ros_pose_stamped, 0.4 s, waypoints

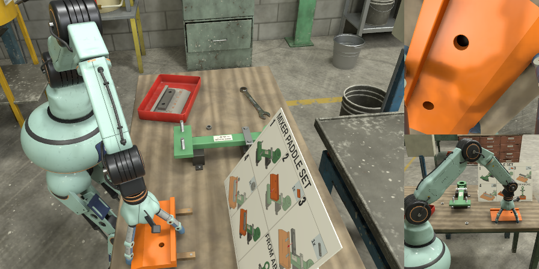R 377 -384 16, 6 2 -100, -95 -31 -6, 142, tips 0 -86 146, 70 45 147, -68 46 146. Base. Camera 683 -880 783, -22 75 -62, 97 24 -4
pose: {position: {x: 0.3767, y: -0.3841, z: 0.0161}, orientation: {x: -0.810, y: 0.585, z: -0.021, w: 0.024}}
gripper: {position: 0.1421}
thumb: {thumb_x: 0.0000, thumb_y: -0.0858, thumb_z: 0.1456}
index: {index_x: 0.0696, index_y: 0.0448, index_z: 0.1465}
middle: {middle_x: -0.0680, middle_y: 0.0456, middle_z: 0.1459}
base: {forward: 0.0000, left: 0.0000, turn_left: 0.000}

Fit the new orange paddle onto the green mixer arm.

pose: {position: {x: 0.3741, y: -0.3844, z: 0.0173}, orientation: {x: -0.810, y: 0.586, z: -0.014, w: 0.018}}
gripper: {position: 0.1361}
thumb: {thumb_x: 0.0000, thumb_y: -0.0576, thumb_z: 0.1541}
index: {index_x: 0.0715, index_y: 0.0279, index_z: 0.1475}
middle: {middle_x: -0.0690, middle_y: 0.0287, middle_z: 0.1471}
base: {forward: -0.0003, left: -0.0002, turn_left: 0.000}
